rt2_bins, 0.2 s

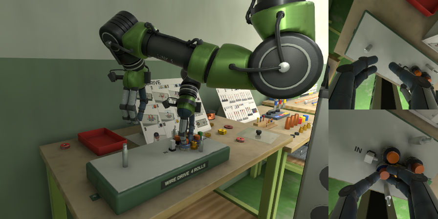R 275 50 99, 3 -7 -100, 30 -95 8, 10, tips 0 -14 145, 12 15 146, -12 13 146. L 349 206 193, 0 0 -100, 28 -96 0, 22, tips 0 20 146, 12 -19 146, -12 -20 147. Base. Camera -65 609 360, 59 -77 -24, -79 -62 3

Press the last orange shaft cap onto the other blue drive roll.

0 128 128 131 128 128 128 238 128 111 135 128 143 134 128 142 134 128 128 128 128 128 128 211 128 128 128 128 128 128 128 128 128 128 128 128
